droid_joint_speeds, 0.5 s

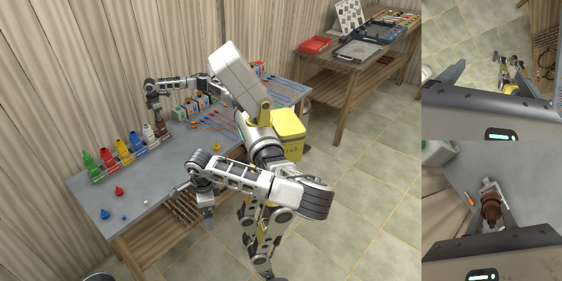R joints 81 66 -75 64 84 -94 159, 471 -520 162, -1 0 -100, -31 95 0, 38. L joints 3 122 22 118 130 -94 35, 303 317 361, 0 0 -100, 0 -100 0, 110. Torso joints 476. Base. Camera 315 844 1095, -7 -75 -65, -98 17 -9

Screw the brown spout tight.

[-0.01, 0.00, 0.02, -0.01, -0.01, -0.01, -0.59, 0.54, 0.00, 0.00, 0.00, 0.00, 0.00, 0.00, 0.00, 0.00, 0.000, 0.000, 0.000, 0.000]
